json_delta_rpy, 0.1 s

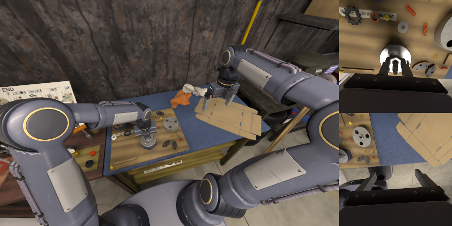R 372 -340 280, 0 0 -100, 0 -100 0, 110. L 413 4 70, 0 0 -100, 0 -100 0, 30. Base. Camera 48 -22 666, 65 -18 -74, -27 -96 0

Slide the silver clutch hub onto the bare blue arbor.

{"left": {"position": {"x": 0.1, "y": 0.0, "z": -1.3}, "grip": 0.24}}
